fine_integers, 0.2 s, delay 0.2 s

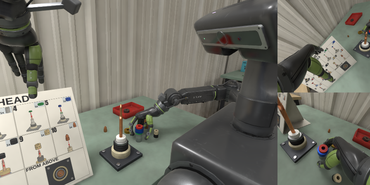R 422 -121 29, -17 46 -87, 94 34 0, 53, tips 15 13 125, 24 80 125, 6 81 125, -10 40 66, -21 39 59. L 411 244 318, 2 0 -100, -94 34 -1, 96, tips 15 12 123, 21 -106 124, 4 -106 125, -13 -107 122, -28 -104 102. Base. Camera -25 335 429, 68 -67 -30, -70 -72 3
42238,-12119,2939,-15433,-22000,-4068,5260,1472,1274,12450,2385,8008,12511,604,8059,12485,-980,4029,6595,-2148,3856,5919,41050,24426,31828,-18026,25549,-121,9600,1503,1199,12309,2110,-10566,12423,395,-10620,12530,-1255,-10690,12154,-2813,-10438,10222,0,0,0

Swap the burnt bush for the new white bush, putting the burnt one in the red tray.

42280,-12112,2963,-15433,-22000,-4072,3790,1480,2049,12388,2385,7117,12512,601,7343,12483,-984,4040,6606,-2128,3825,5909,41055,24444,31822,-18025,25547,-132,9600,1502,1196,12309,2112,-10564,12424,395,-10618,12530,-1257,-10691,12154,-2814,-10437,10222,-12,13,1
